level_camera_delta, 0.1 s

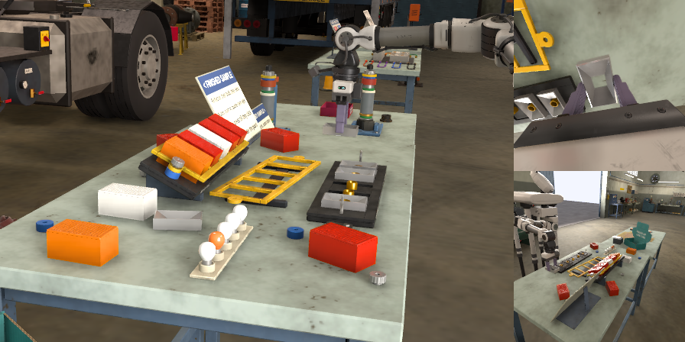R 231 335 1774, -1 100 0, 24 0 97, 49. Base. Camera 427, 1 25 97, 100 -4 0

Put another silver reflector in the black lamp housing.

R500500450500500500496 B500500500
